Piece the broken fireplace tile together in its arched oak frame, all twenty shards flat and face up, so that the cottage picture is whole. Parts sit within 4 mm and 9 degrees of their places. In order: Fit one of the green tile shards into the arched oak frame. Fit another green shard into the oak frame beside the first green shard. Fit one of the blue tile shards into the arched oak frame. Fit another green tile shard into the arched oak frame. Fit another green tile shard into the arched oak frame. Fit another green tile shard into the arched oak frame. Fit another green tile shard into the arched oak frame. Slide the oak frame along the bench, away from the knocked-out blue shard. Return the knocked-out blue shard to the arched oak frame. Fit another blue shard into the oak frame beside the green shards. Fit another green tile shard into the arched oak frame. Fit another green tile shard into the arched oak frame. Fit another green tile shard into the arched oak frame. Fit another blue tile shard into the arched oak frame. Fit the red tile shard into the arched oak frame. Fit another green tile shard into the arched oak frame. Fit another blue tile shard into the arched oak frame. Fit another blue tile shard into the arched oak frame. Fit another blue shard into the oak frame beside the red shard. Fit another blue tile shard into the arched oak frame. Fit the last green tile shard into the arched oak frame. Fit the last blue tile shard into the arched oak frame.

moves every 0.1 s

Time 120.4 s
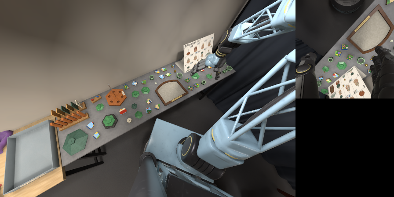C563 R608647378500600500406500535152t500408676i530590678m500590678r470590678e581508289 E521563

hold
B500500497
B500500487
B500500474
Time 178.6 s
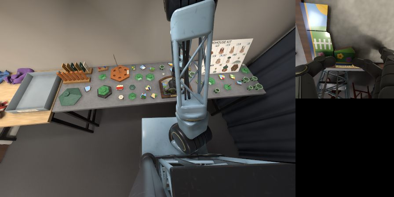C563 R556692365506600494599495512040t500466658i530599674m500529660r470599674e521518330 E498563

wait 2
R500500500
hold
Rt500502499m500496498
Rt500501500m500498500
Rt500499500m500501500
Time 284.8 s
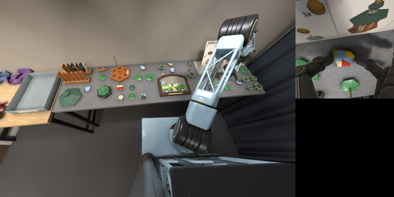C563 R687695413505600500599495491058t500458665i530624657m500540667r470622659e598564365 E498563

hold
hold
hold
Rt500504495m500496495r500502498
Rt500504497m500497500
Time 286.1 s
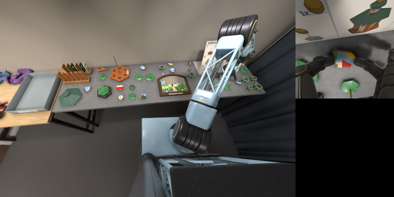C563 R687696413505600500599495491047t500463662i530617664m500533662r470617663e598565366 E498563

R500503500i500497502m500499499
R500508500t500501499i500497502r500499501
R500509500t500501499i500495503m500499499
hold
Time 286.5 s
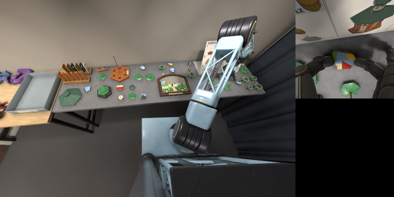C563 R687698413505600500599495491048t500463660i530611667m500534661r470616665e598566366 E498563

hold
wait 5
R499500500
R499497500e496500502
R500493501
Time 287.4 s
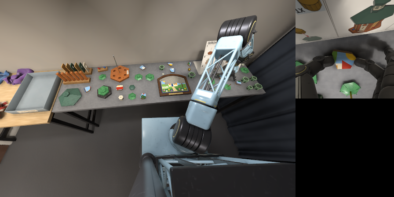C563 R686697413505600500599495491048t500463660i530609668m500534661r470616665e598566366 E498563

R500489501t500502499m500497498
R500486500
R500486499
R500491500
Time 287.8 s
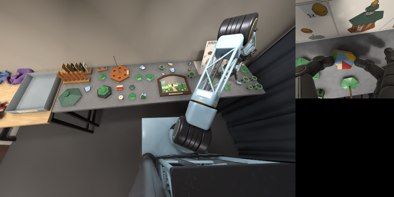C563 R687692413505600500599495491048t500463660i530609668m500534660r470616665e597563365 E498563

R500496500
hold
hold
R500496500
R500493500
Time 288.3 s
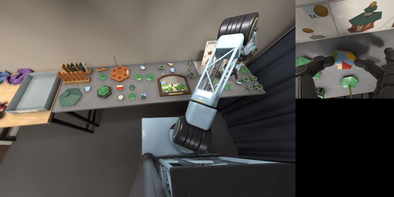C563 R687691413505600500599495491048t500463660i530609668m500534660r470616665e596563365 E498563

R500490500
R499487500
R496481499500501500500
R490475497499503500500
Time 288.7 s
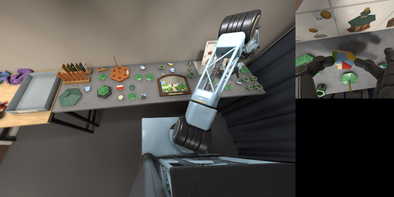C563 R686686413505600500599495491048t500463660i530609668m500534660r470616665e595560364 E498563

R475473493499506500500
R460476490500509501500
R447481486500511501500t500502498m500496499
R442485484499512501500
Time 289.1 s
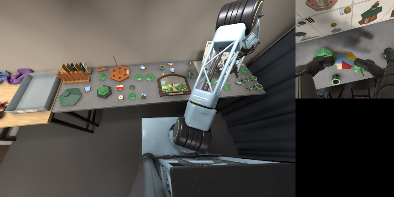C563 R672676409505600500598495479048t500463660i530609668m500534660r470616665e583547360 E498563

R438491484499512501500e453473492
R438496483499512501500
R438503483499511501500
R439509484499511501500
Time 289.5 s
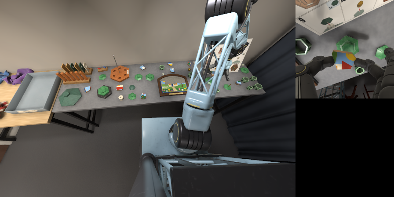C563 R647675402504600499593496463048t500463659i530609668m500534660r470616665e564537356 E498563

R438515483499512501500
R439520483499512502500
R444524485499511502500
R452527487499510501500
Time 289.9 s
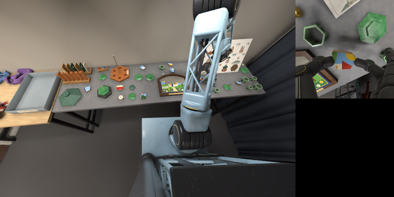C563 R622682395502600498585498448048t500463659i530609668m500533660r470616665e551533353 E498563

R467530491500508500500
R482529494500505501500e496512512
R494524498500502501500
R499518499
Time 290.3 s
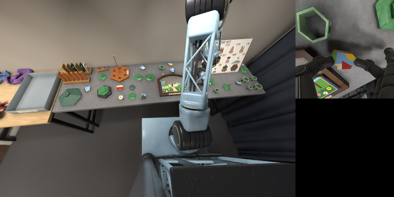C563 R613694392501600497581498441047t500463659i530609668m500533660r470616665e547537357 E498563

R500511500
R500508500
R500505500
R500503500
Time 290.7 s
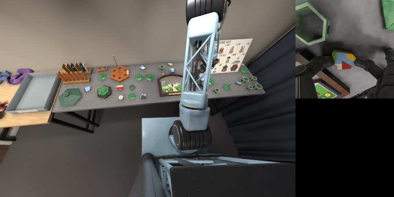C563 R613698392501600498581498441047t500463659i530610668m500533660r470616665e549539359 E498563

hold
Rm500497499
Rt500501500m500499500
Rt500500501m500501500
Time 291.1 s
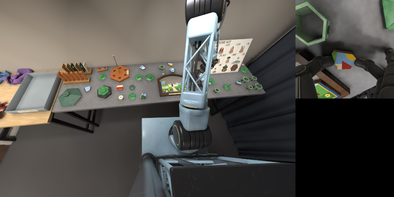C563 R613698393502600498581497441048t500463659i530610668m500534660r470616665e548539359 E498563

hold
Rt500499501m500501500
Rt500499502m500501501
Rt500498503m500502502
hold
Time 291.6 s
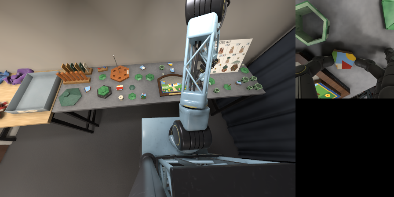C563 R613698393502600498581497441051t500462661i530610668m500536661r470616665e549539359 E498563

hold
hold
Rt500498501
Rt500498500
Rt500498499
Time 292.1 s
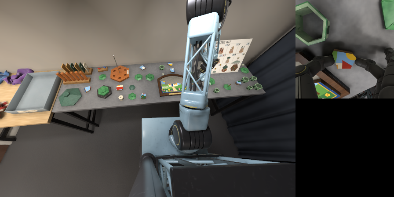C563 R613698393501600498581498441052t500462661i530610668m500537662r470616665e549539359 E498563

R500499500t500498499
R500494500t500499498
R500482500t500500499
R500472500t500502499i500515489m500499499r500509492
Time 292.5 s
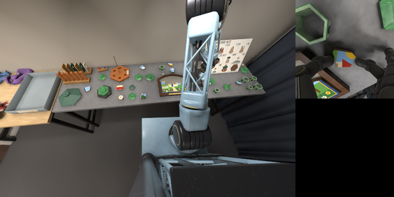C563 R613695392501600498581498441053t500461660i530610668m500537662r470616665e548537357 E498563

R499477500i500513490r500505496
Ri500512491r500505496
R500501500499499500500r500505496
R501501501500495500500r500505496
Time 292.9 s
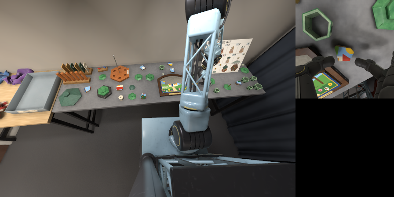C563 R613689392501600498581498442050t500462659i530624657m500536661r470621660e546534354 E498563

R501500500500483499500
R501501500499470497500
R501501500499459496500
R499501500499453495500
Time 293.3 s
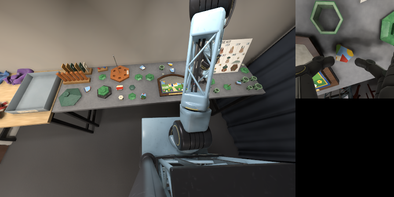C563 R613690393505600498597494476050t500463659i530625657m500536661r470624657e549532352 E498563

R501500499500450495500
R500501499501450495500
R501501500502453496500
R501501499503457497500
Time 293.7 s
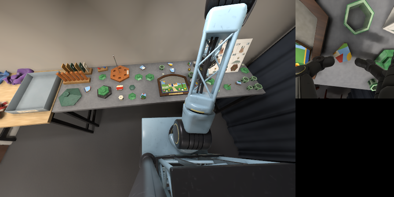C563 R614690393512599505589487544050t500463659i530625657m500536661r470625657e558526345 E498563

R500500499503467498500
R500500499502478499500
R500499500501490500500
R500500500500497500500
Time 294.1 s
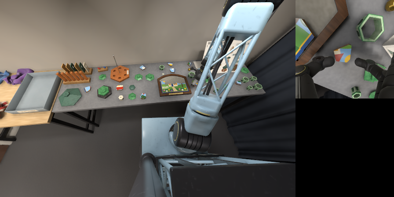C563 R614690393511599512567484572050t500463659i530625657m500536661r470625657e567523340 E498563

hold
R500500500
hold
hold
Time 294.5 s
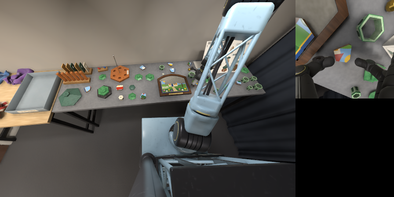C563 R614690393511599512567484572050t500463659i530625657m500536661r470625657e567523340 E498563

hold
R501500499
hold
hold
hold
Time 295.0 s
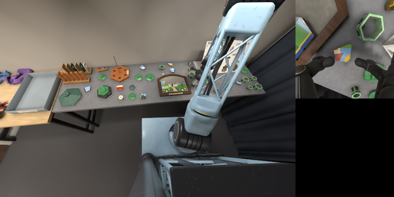C563 R614690392511599512567484572050t500463659i530625657m500536661r470625657e567523340 E498563

R499506500
R499512500500501500500
R499516500
R499515500
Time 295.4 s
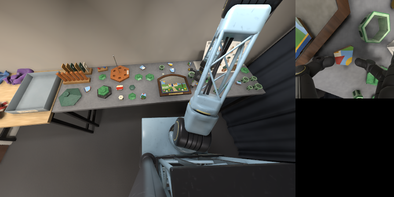C563 R614695392511599511568484571050t500463659i530625657m500536661r470625657e569525342 E498563

R500511500
R500507500
R500503500
R500501500
Rt500501499m500498499
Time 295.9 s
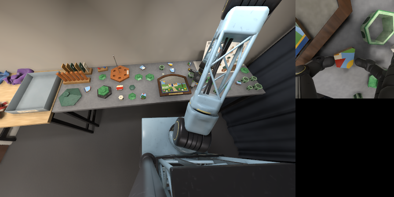C563 R614697393511599511568484572050t500463659i530625657m500536661r470625657e571527344 E498563

Rt500505499m500494498
Rt500508500m500491499
Rt500511500m500489500
Rt500498500m500499499
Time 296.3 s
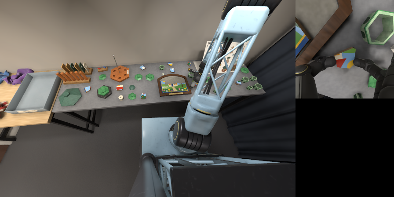C563 R614697393511599512568484572041t500467659i530625657m500532662r470625657e571527344 E498563

Rt500499499i500497502m500496497r500496503
Ri500493506m500495497r500493506
R500498500t500503498i500493506m500493498r500493506
R500495500i500492506r500492506
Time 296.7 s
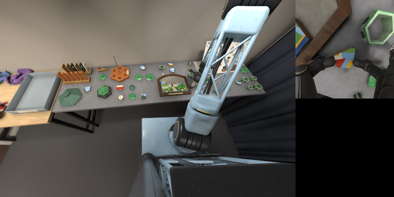C563 R614697393511599512568484572041t500465658i530618662m500529660r470618663e570527344 E498563

R500492500t500504498i500492506r500492506
R500489500t500504499i500492506r500492506
R500487499i500492505r500492505
R499486500i500493504r500493504
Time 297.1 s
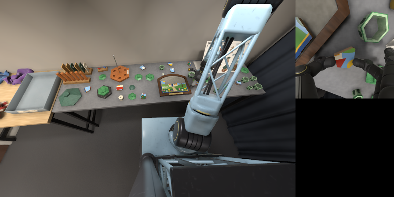C563 R614692392511599512568484571041t500466658i530608670m500530660r470608670e569524341 E498563

R499490500
R500496500i500494503r500495503
Ri500494503r500495503
hold
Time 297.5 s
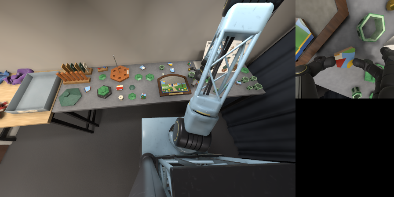C563 R614691393511599512568484572041t500466658i530601673m500530660r470602673e567523340 E498563

hold
R500497500
R500494500
R500490500
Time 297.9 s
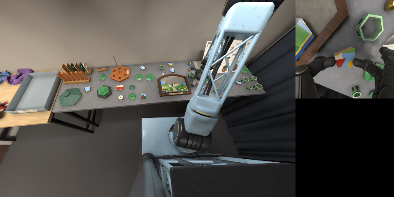C563 R614689392511599512568484571041t500466658i530600674m500530660r470601674e567523339 E498563

R499489500500499500500
R496490501500495500500
R491492500500488500500
R478494500501474500500
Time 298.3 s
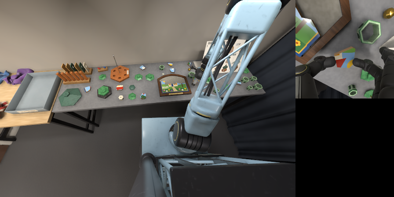C563 R611686393510599513559484579041t500466658i530600674m500530660r470601674e566520336 E498563

R465495500501461500500
R454496501501453500500
R448497502501450500500
R446499503502450501500
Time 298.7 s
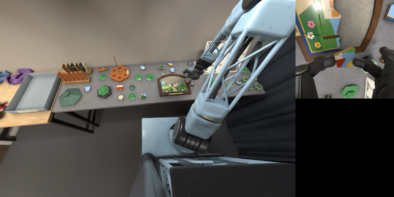C563 R592684393501598518497482598041t500466658i530600674m500530660r470601674e572516328 E498563

R445500503502450501500
R445501503502449502500
R444502503501449502500
R445504503501449502500
